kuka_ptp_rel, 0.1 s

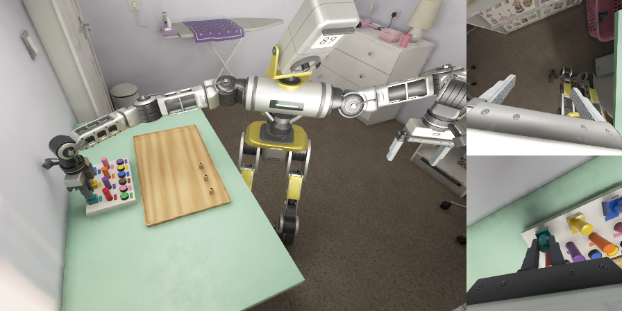R joints 67 68 -59 40 -103 89 -140, 411 -654 77, 0 0 -100, -94 -34 0, 20. L joints 20 110 6 120 120 -102 31, 282 372 297, 0 0 -100, 0 -100 0, 110. Torso joints 338. Base. Camera 899 -81 781, -74 -9 -67, -15 99 3

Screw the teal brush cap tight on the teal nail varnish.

R: PTP_REL {A1 0.03, A2 -0.18, A3 0.28, A4 -0.40, A5 -0.13, A6 0.19, A7 8.84}
R: GRIP(16.6)
